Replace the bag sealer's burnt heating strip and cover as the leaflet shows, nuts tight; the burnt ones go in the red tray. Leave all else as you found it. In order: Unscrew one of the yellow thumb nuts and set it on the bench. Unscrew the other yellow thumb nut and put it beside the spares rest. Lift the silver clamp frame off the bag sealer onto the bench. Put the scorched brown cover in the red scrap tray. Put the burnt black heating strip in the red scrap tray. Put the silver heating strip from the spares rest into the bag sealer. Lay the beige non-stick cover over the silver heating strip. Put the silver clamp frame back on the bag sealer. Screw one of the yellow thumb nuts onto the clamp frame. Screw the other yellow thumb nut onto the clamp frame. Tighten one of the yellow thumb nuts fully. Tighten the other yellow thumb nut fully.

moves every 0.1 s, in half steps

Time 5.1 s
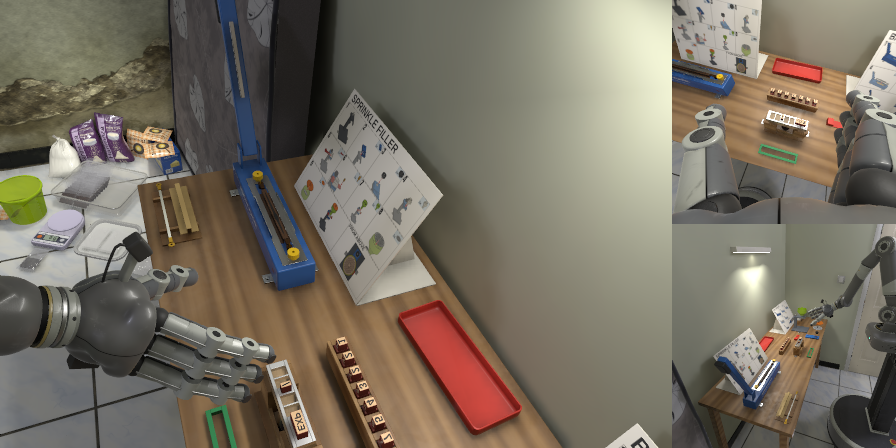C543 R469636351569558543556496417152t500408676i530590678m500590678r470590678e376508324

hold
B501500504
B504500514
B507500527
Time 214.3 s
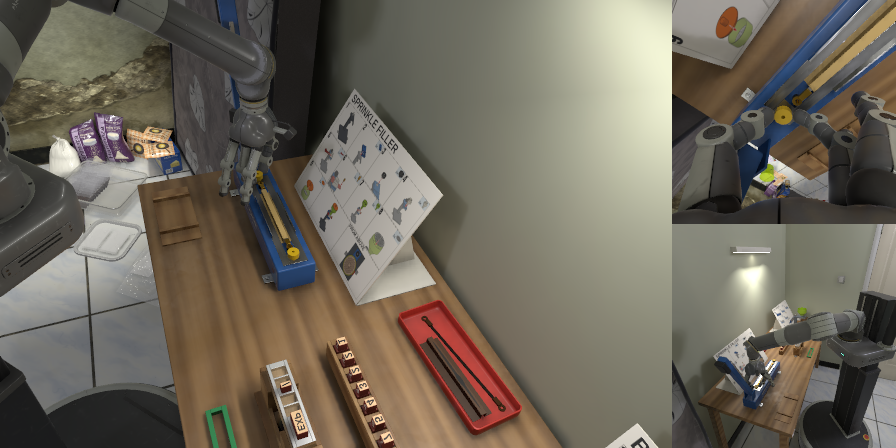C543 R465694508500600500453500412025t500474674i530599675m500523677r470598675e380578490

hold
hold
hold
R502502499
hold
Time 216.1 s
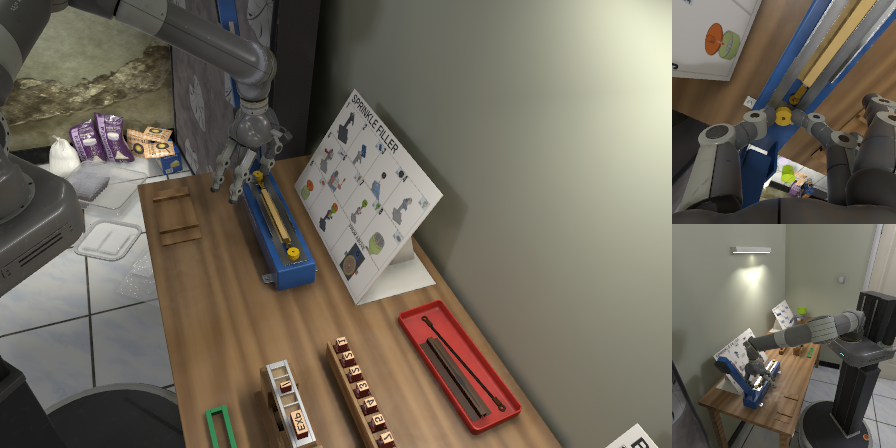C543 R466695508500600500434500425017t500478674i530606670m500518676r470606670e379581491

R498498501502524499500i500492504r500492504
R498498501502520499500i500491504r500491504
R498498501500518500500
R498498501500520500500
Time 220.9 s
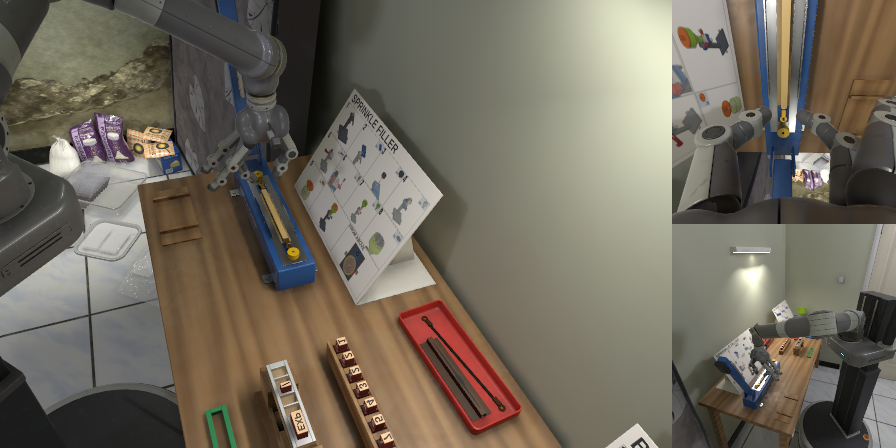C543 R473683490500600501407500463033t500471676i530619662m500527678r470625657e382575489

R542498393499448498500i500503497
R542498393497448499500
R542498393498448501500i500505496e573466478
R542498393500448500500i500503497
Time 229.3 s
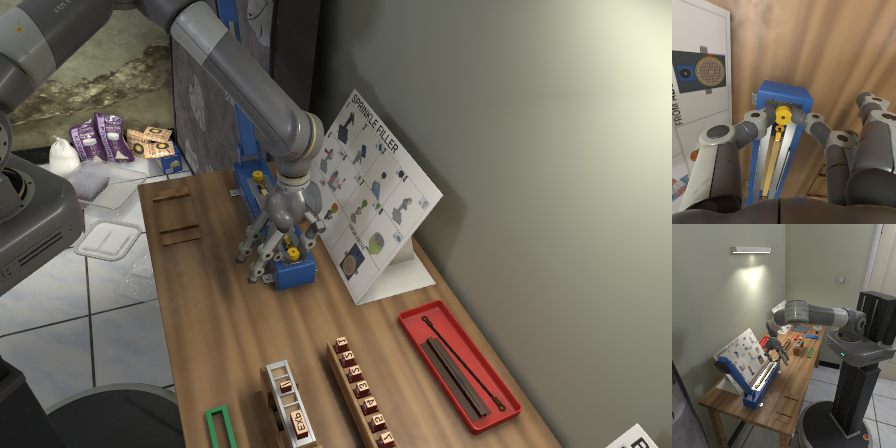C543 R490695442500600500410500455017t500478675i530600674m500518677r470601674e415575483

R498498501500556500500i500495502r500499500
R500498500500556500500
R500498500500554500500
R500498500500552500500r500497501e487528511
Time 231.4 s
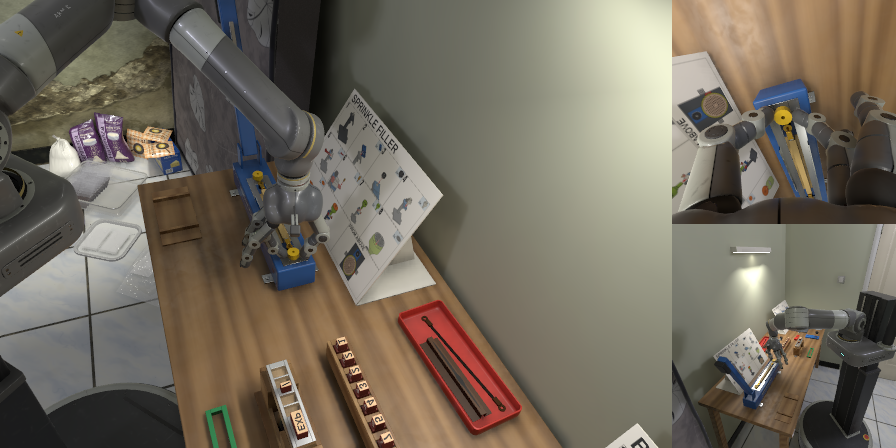C543 R490694442500600500401500488023t500474676i530595676m500521678r470596676e414579484

R500500500500400500500t500498499
R502500499500400500500i500502499m500502499r500502499
R499500498500432500500t500499500i500514492m500503500r500515492
R500498500500474500500i500520489r500517490
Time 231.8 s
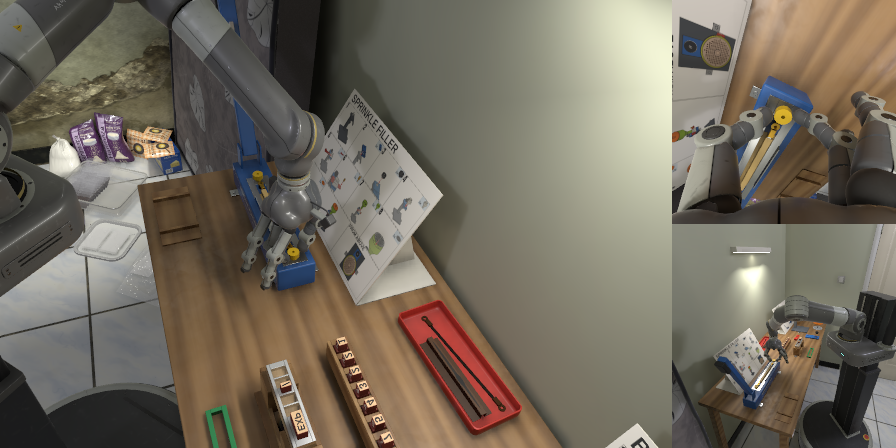C543 R490694442500600500430500428027t500473675i530597675m500523677r470599675e418570480

Ri500518490r500516490
Ri500513491m500502501r500510492
Ri500512491r500511491
Rr500510492
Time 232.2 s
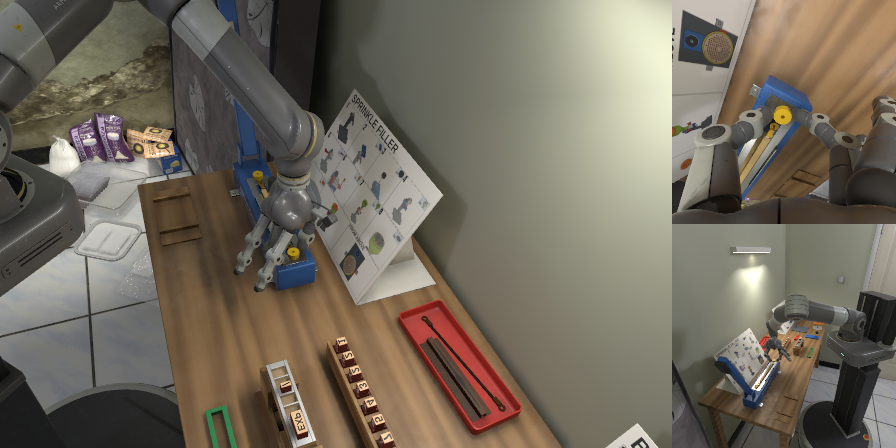C543 R490694442500600500432500427030t500472675i530618663m500526678r470616664e418570480

Ri500507495
R500502500r500504496
hold
Ri500502498r500501499
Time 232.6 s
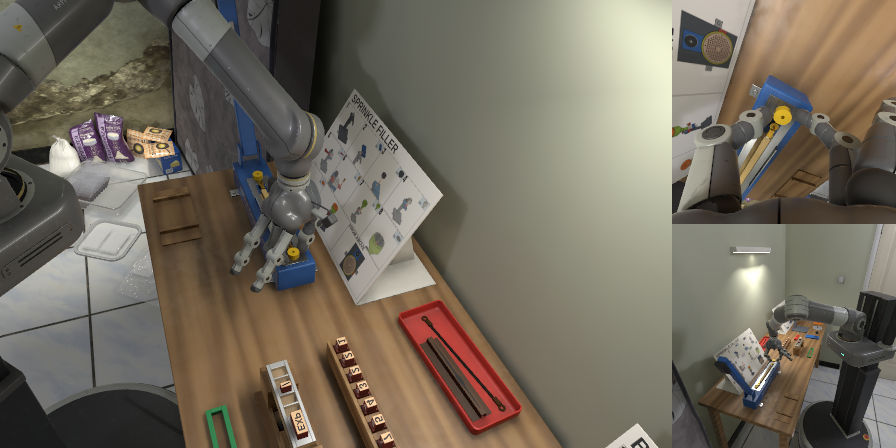C543 R490695442500600500432500427030t500472675i530623659m500526678r470623658e418570480

Ri500502498
hold
Rt500506501m500493500
R500500500500502500500t500502500i500502498m500497499
R500500500500504500500t500509497i500500499m500484494r500496503
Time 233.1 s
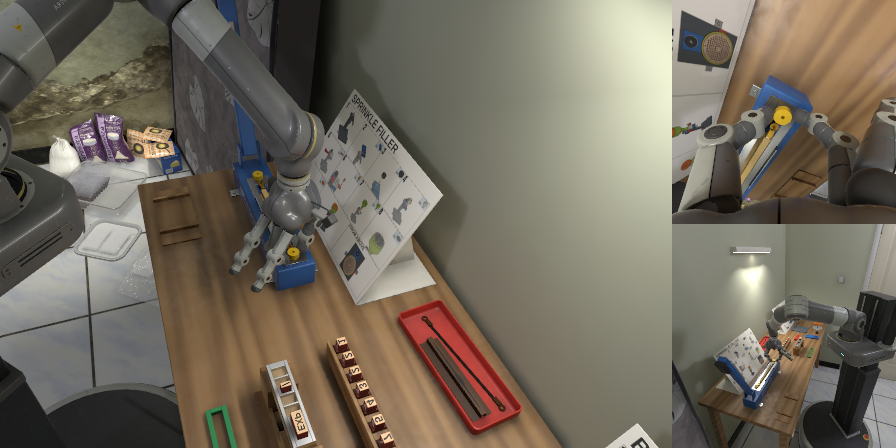C543 R490695442500600500431500428024t500474676i530622659m500522678r470625657e418570480

R500500500500506500500t500499500i500502498m500495500r500499500
R500500500500506500500t500501500m500501501r500501500
R500498500500504500500t500512497i500503498m500485495r500499501
R500500500500506500500t500524491i500499501m500468484r500496504
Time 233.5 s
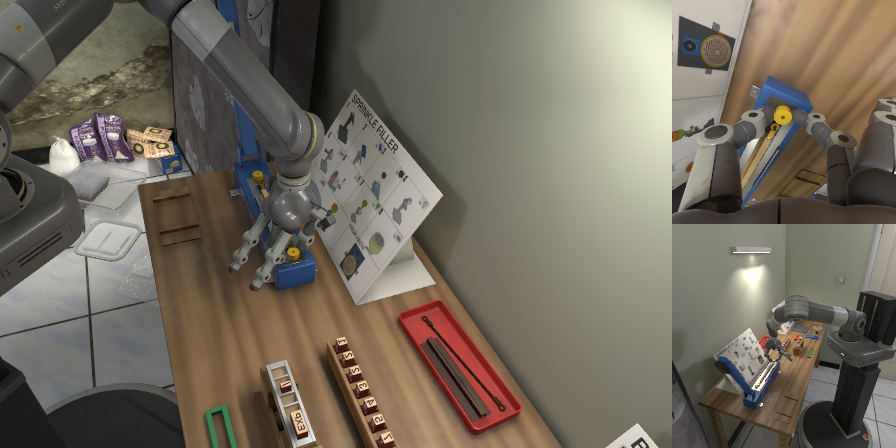C543 R490695442500600500428500430021t500475676i530621661m500520678r470624657e417571480

R500500500500512500500t500530486i500494505m500458476r500492506
R500500500500520500500i500492507r500492506
R499500498500528500500t500530486i500491507m500458476r500492506e491518510
R497500499500538500500t500529486i500493505r500492505
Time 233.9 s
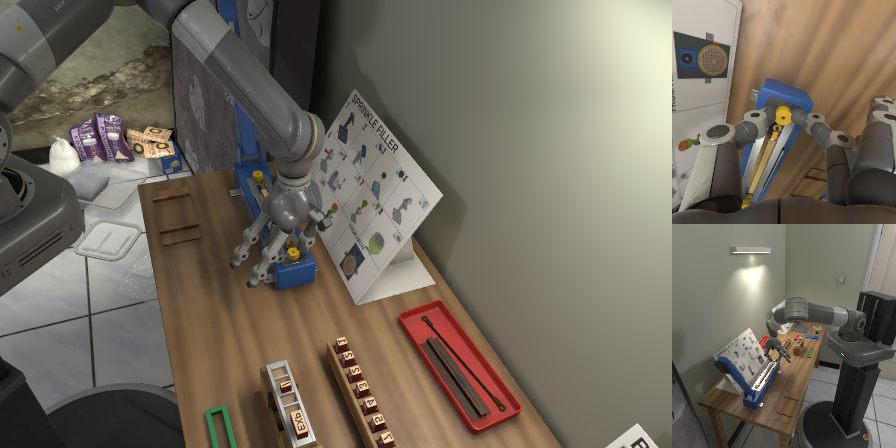C543 R490695442500600500419500441018t500477675i530614666m500519677r470615664e416573482

R498500501500548500500i500494504r500492505
R498500501500552500500r500492505
R500498500500554500500i500496502r500492505
R499500498500556500500i500496502r500492504
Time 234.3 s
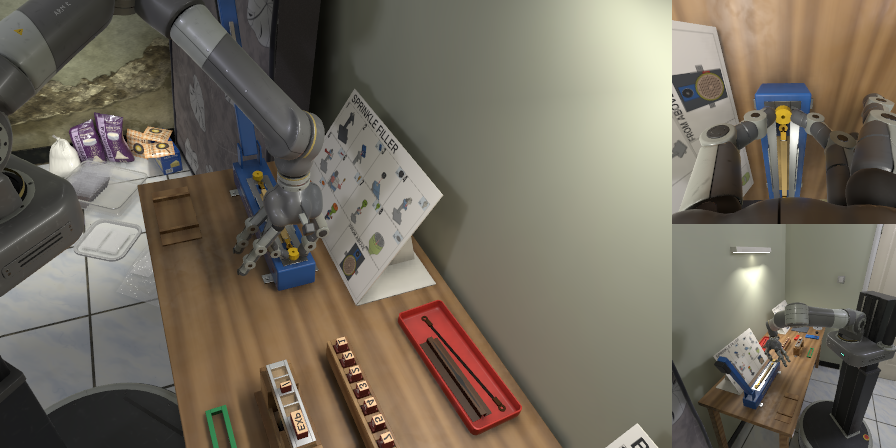C543 R490695443499600500403499475017t500478675i530607670m500518677r470606670e414578484

R499500498499556498500i500495503r500492504
R500498500499552498500i500494503r500493504
R500500500500542500500
R500500500500532500500r500496502
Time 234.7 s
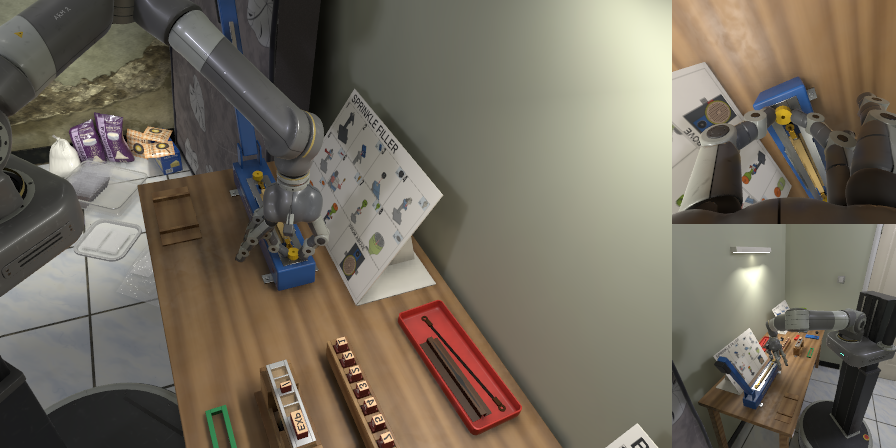C543 R490695443500600500401500512017t500478675i530601674m500518677r470597675e413582486

Ri500496502
hold
R499500498502502499500
hold
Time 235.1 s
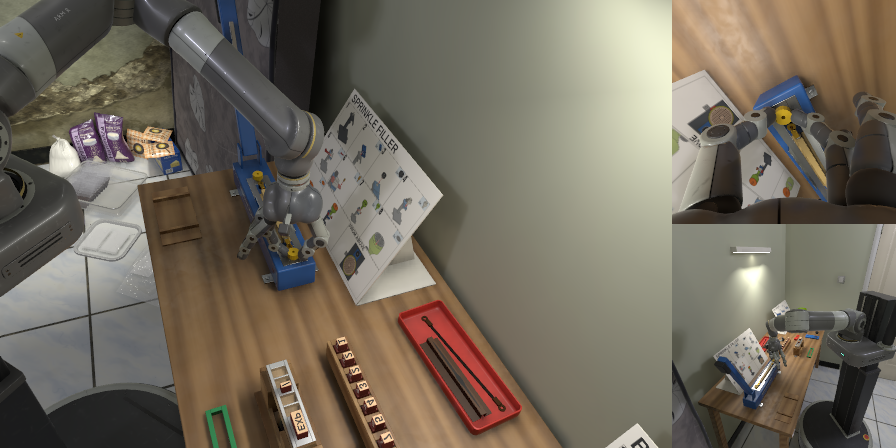C543 R490695443500600500402500518017t500478675i530597675m500518677r470595676e412583486

hold
Rt500518493i500499500m500473488
Rt500503499i500500499m500495499
R500498500t500499500i500501500m500501500
Rt500498500i500501500m500502500
Rt500497500m500503500
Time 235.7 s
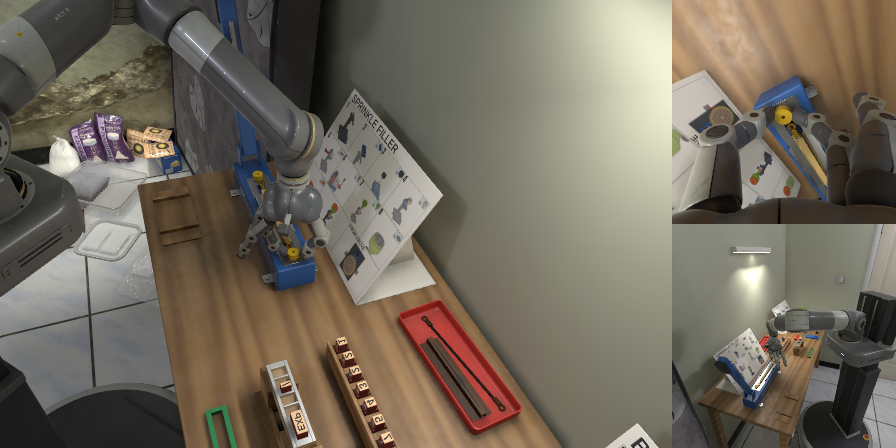C543 R490695443500600500402500519022t500476675i530598675m500521678r470595676e412582486

Rt500495500i500504498m500505500r500505498
Rt500494500i500515491m500506500r500517491
Rt500496500i500516490r500520489
Rt500498500i500516489r500519488
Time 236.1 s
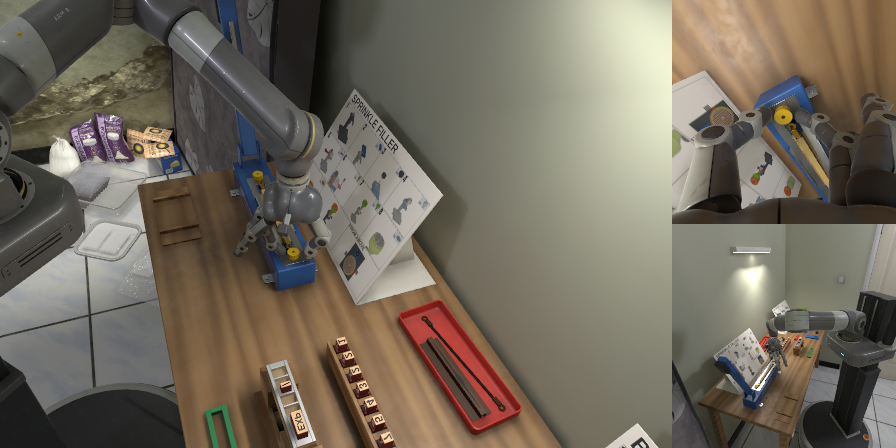C543 R490695443500600500402500519032t500470675i530608669m500526678r470608669e412583486

Ri500514489r500515489
Ri500511491r500510492
R500498500i500508494r500507494
R500490500
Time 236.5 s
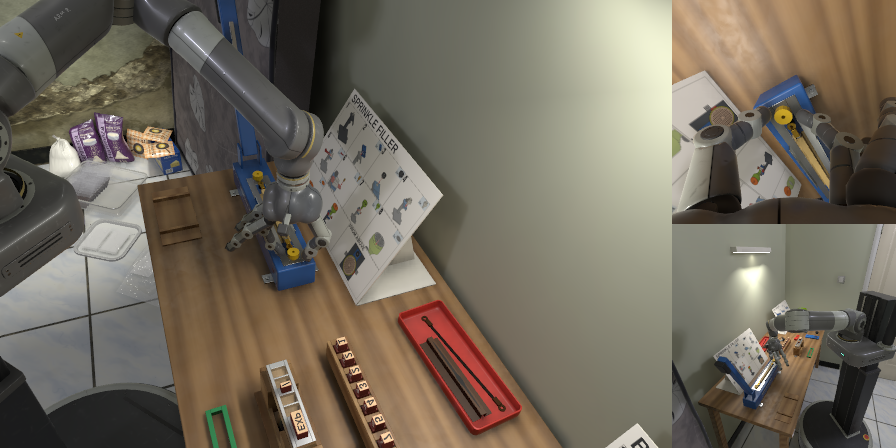C543 R490694443500600500402500519034t500470675i530623658m500527678r470622659e412582486

R498476501i500502499r500502498
R495464508500496500500
R487452530500484500500
R478454557498468501500
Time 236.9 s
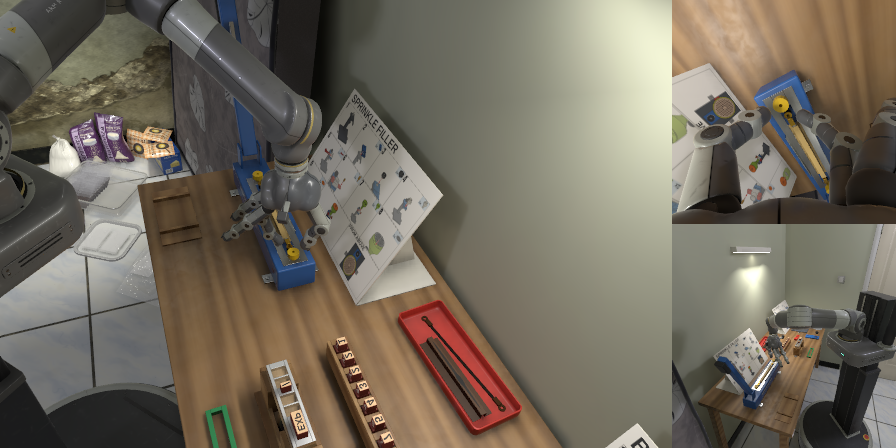C543 R489687446500600500401500514034t500470675i530624658m500527678r470624657e408576486

R468472582498454501500
R461490599500446500500
R457498605501442502500e439486507
R459498604501442502500
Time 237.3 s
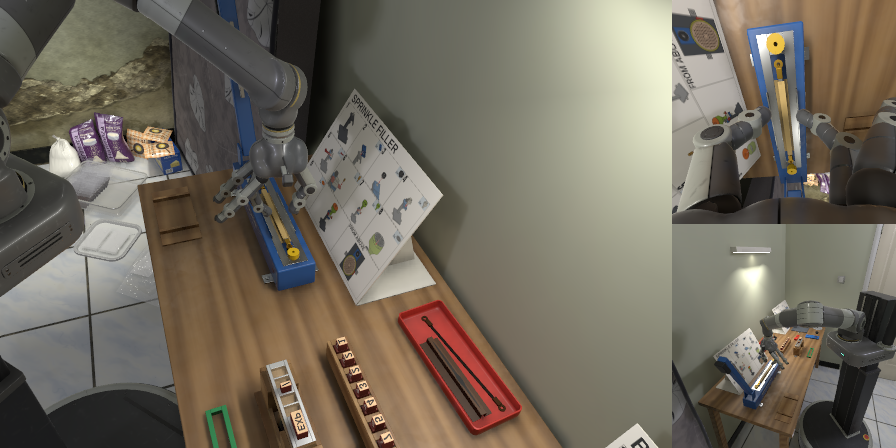C543 R481683466500600500403500475034t500470675i530623658m500527678r470624657e395571487

R460498606500442500500
R459498604500442500500
R457498605500442500500
R459500604503442501500
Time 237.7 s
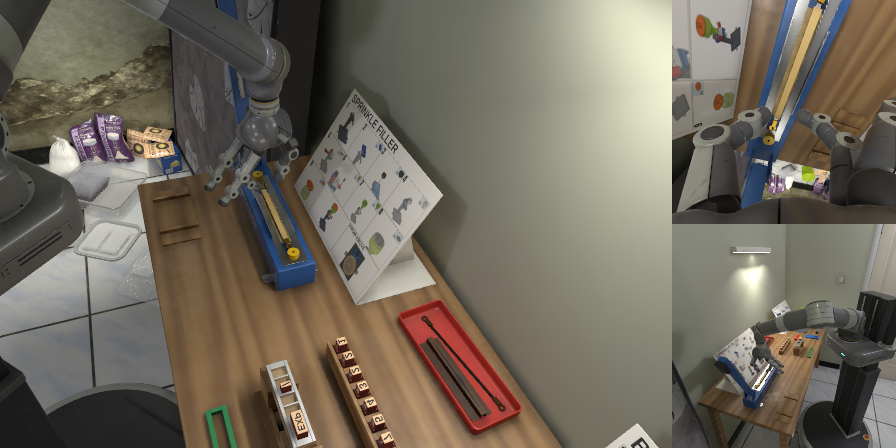C543 R472683489500600499424499435034t500470675i530623658m500527678r470624657e384568487

R461504603503444501500
R467518584500454500500
R480542550500472500500
R492554518502490499500
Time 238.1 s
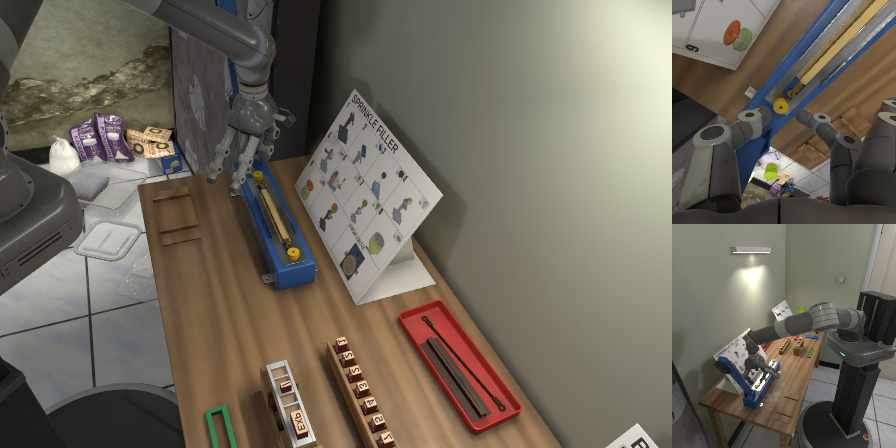C543 R465687507500600499450499413034t500470675i530623658m500527678r470624657e381571488

R501548502
R502532499
hold
R500504500
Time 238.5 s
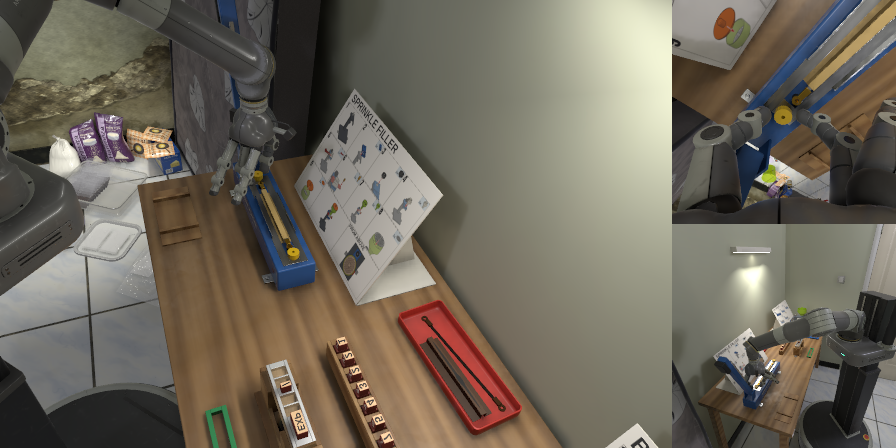C543 R465695508500600500451500413034t500470675i530623658m500527678r470624657e383575489

hold
hold
R501498497t500502500m500499500
R501498497500502500500t500510500m500490500
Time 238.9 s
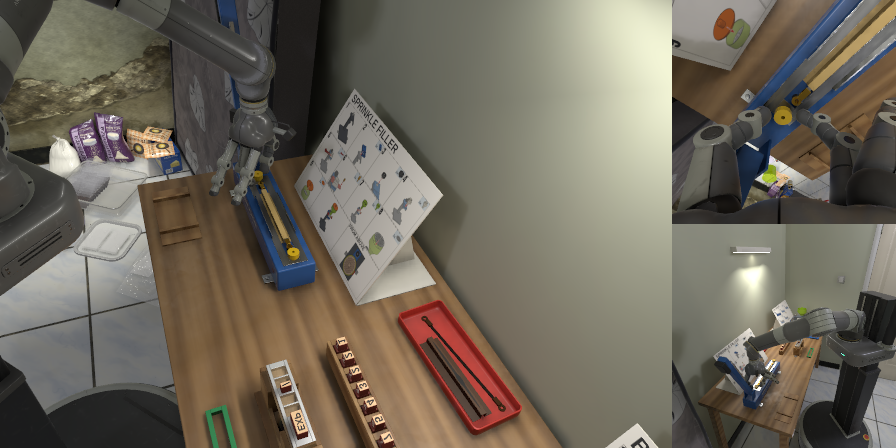C543 R465695508500600500451500413033t500471675i530623658m500527678r470624657e383575489

R501498497500504500500t500511500m500489500
R500500500500504500500t500505500m500497500
R499500498500504500500t500506498i500499500m500492497r500498502
R499500498501506502500t500516493i500497503m500476488r500495504
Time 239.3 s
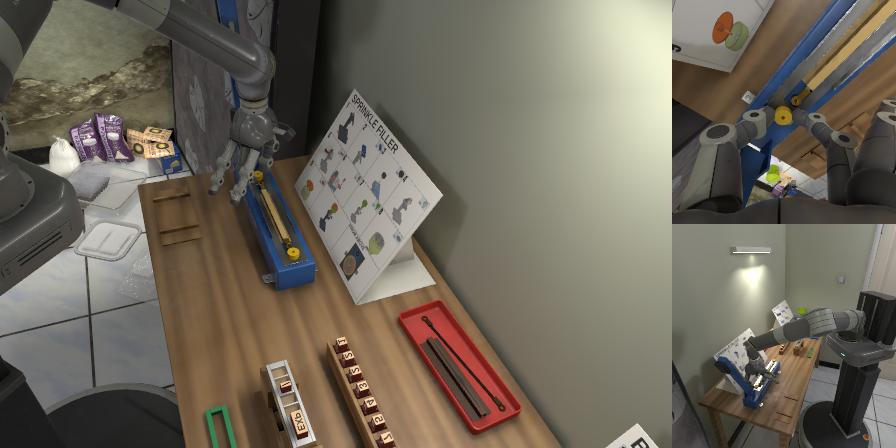C543 R466694508500600500448500415020t500476676i530621660m500520677r470624658e382575489

R499502498501512502500t500527487i500494505m500461478r500493506
R499500498500518500500t500528486i500493506m500461478r500492506
R499498498500524500500t500530486i500492506m500460478r500492506e484516504
R499498498500534500500i500492506r500492506
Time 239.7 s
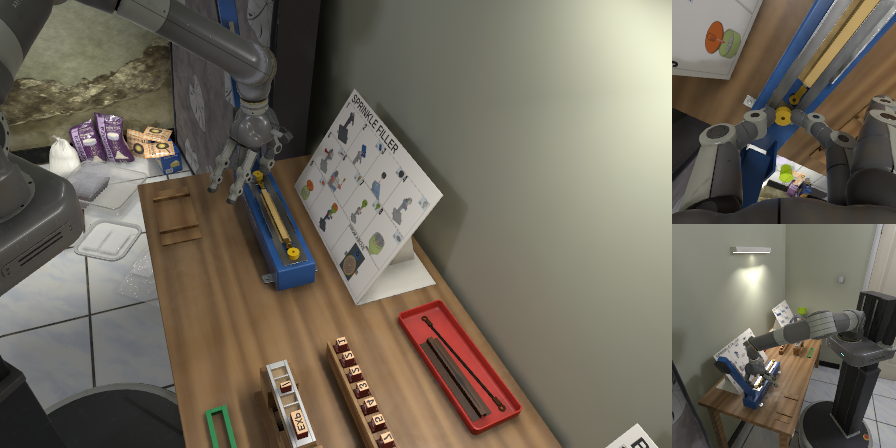C543 R466695508500600500435500424017t500477675i530612667m500518676r470615665e381577490

R497498499500544500500r500492505
R496498501500552500500i500498501r500492505
R495498504500556500500r500492505
R496498506500556500500i500499500r500492505
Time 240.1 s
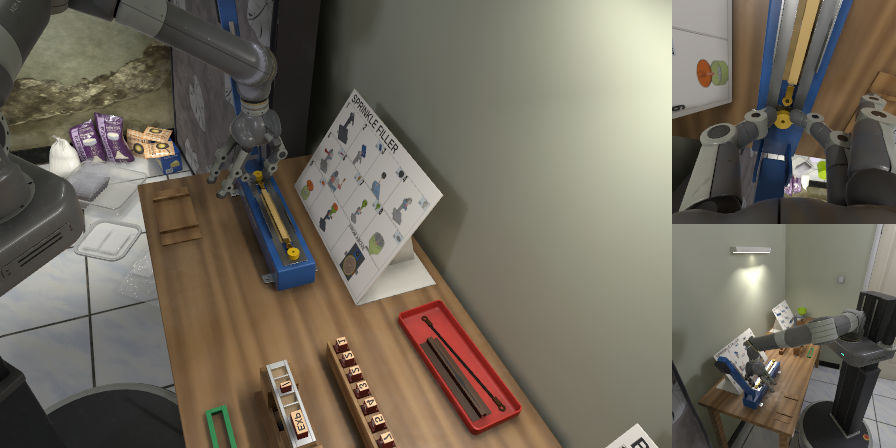C543 R466695506500600499411500454014t500480675i530605672m500517676r470605671e379582491

R495498508501556502500r500492504
R494498513503554501500t500526487r500491504
R493498515502544499500
R493498517502532499500
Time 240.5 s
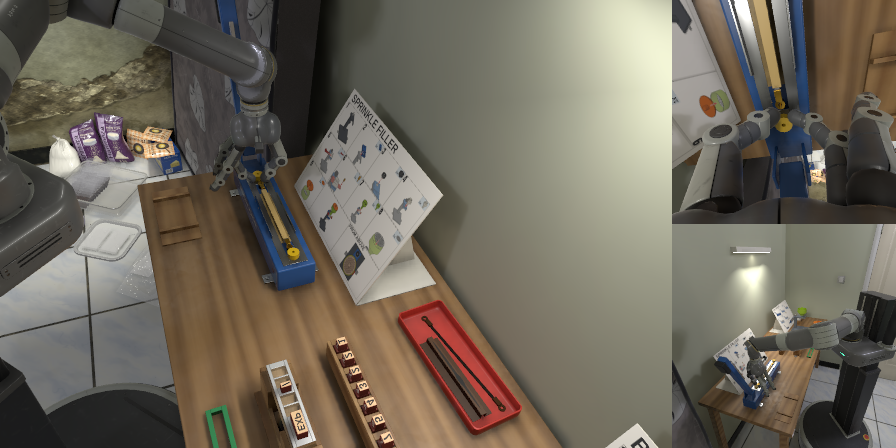C543 R466695505500600499401500489009t500483673i530602674m500515676r470596675e377586492

R495498521503518501500
hold
hold
R497498516t500518492i500505497m500471485r500499501
R498498511t500506498i500502499m500489496
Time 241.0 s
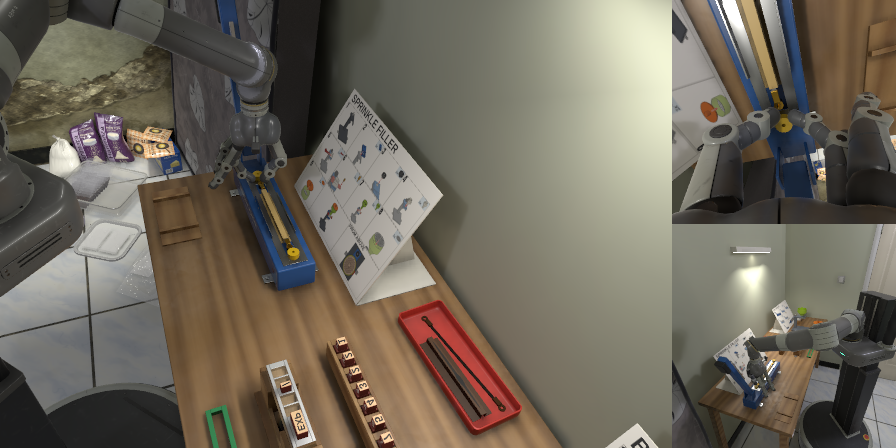C543 R466695505500600499400499494009t500483673i530602674m500515676r470596675e377587492

R497498516t500499500i500501500m500501500r500501500
R494498519t500498500m500502500r500500499
R494498519t500497500m500502500
R496498518t500497500i500499501m500503500
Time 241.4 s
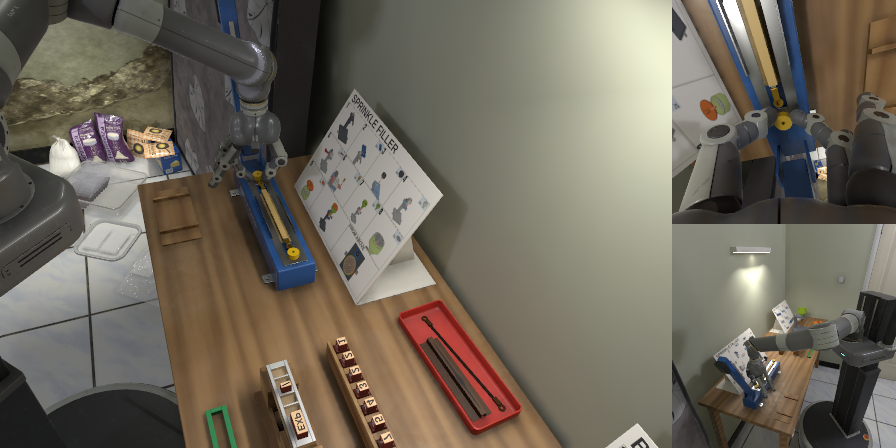C543 R466695506500600499400500494017t500478674i530602674m500519676r470595675e376587492

Rt500494500i500511493m500507500r500515493
Rt500493501i500512492m500508501r500517491
Rt500492501i500517487m500508501r500522487
Rt500495501i500511491m500504501r500517488
